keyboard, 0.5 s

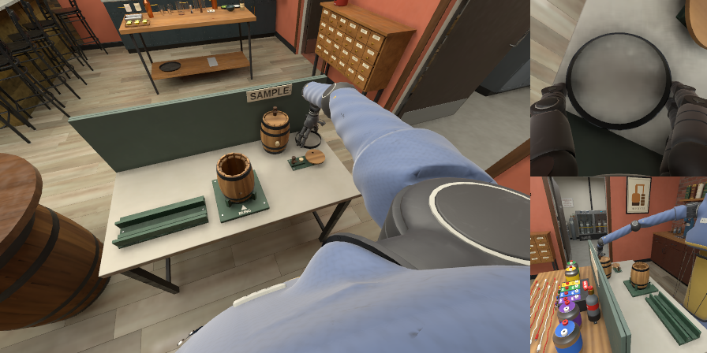R 287 867 1014, 0 100 -1, -66 -1 -75, 152, tips 0 -95 175, 15 94 176, -15 94 176. Base. Camera 889, 0 79 62, 100 0 0

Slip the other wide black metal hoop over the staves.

> d1 r16 s2 x3 thumb 0 18 5 index 0 -16 4 middle 0 -15 5
